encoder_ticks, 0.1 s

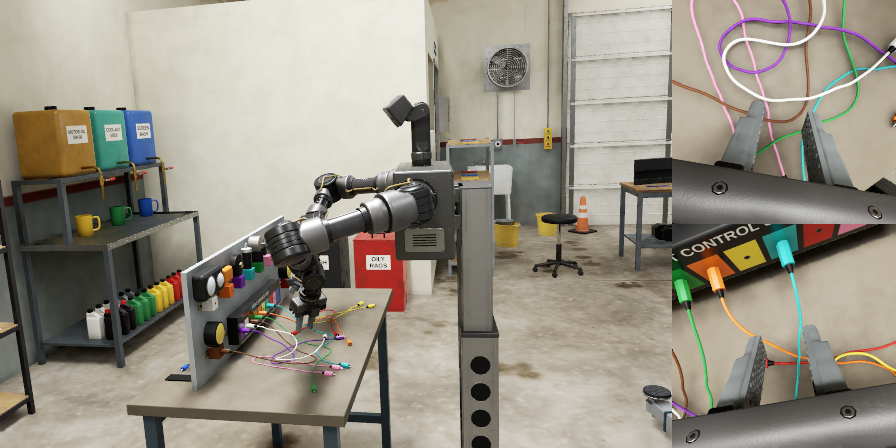R joints 89 25 -117 113 -67 -42 5, 544 -203 961, 51 -7 -86, -15 -99 -1, 33. L joints 80 32 -113 121 -44 -34 -62, 440 118 929, 26 -34 -91, -73 -68 5, 33. Torso joints 855. Base. Camera 23 1906 1584, 16 -97 -17, -99 -15 -5
3055,2334,722,3330,1282,1565,2107,33,2960,2416,758,3425,1548,1666,1343,33,855,0,0,2048

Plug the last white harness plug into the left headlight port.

3078,2460,706,3404,1304,1578,2066,33,2918,2368,769,3370,1629,1723,1134,33,855,0,0,2048
